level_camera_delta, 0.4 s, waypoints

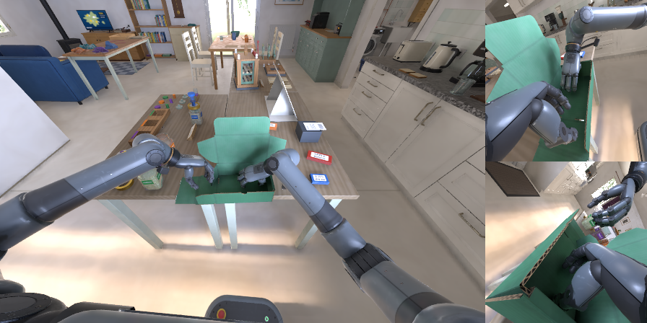R 40 580 438, -6 96 28, -100 -4 -5, 53, tips 16 11 124, 27 81 125, 6 81 125, -16 81 121. L -150 486 373, 16 97 -19, -79 1 -61, 38, tips 17 -20 123, 26 -74 124, 6 -74 124, -15 -75 121. Base. Head 4 45. Camera 1421, 0 71 70, 100 0 0

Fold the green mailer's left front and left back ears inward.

R501515501498499500485t502506500i500501500m500499500r500500500 L495508487503445507508t500505500i500496500m500496500r500497500 B500500500 E500500
